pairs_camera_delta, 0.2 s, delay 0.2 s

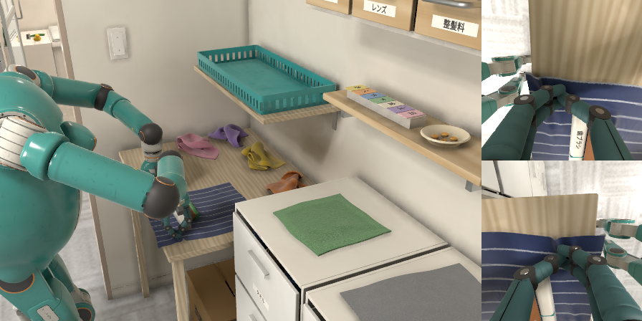R -189 217 1519, 4 90 43, -92 20 -34, 0, tips 0 -2 145, 12 1 146, -12 2 146. L -283 126 1715, 2 90 43, 92 -18 35, 0, tips 0 2 143, 12 -3 145, -12 -2 145. Base. Camera 868, -3 -90 -43

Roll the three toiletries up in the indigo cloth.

R: position x=-15 y=+5 z=-5 rotation rx=-0.2 ry=-0.1 rz=+0.2 thumb thumb_x=+0 thumb_y=+15 thumb_z=-8 index index_x=+0 index_y=-12 index_z=-6 middle middle_x=+0 middle_y=-11 middle_z=-6 | L: position x=-16 y=+4 z=-6 rotation rx=+0.0 ry=-0.1 rz=+0.1 thumb thumb_x=+0 thumb_y=-12 thumb_z=-6 index index_x=+0 index_y=+9 index_z=-5 middle middle_x=+0 middle_y=+10 middle_z=-5 | base forward=+0 left=+0 turn_left=+0.0
